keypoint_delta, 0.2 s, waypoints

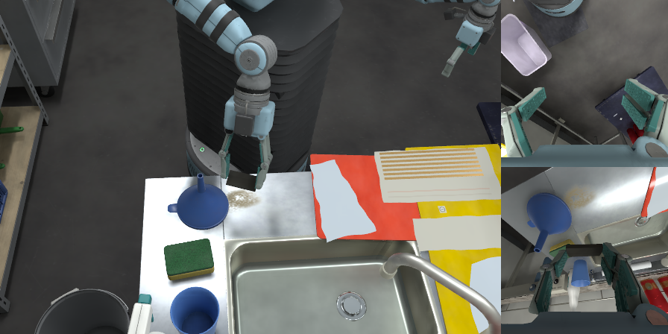R 15 766 520, -7 89 -45, 97 -5 -25, 59. L 605 897 991, 0 100 0, 65 0 76, 120. Camera 1714, 3 82 57, 100 -4 0

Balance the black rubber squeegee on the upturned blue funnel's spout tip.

R492489501488499515471500493 L500500500
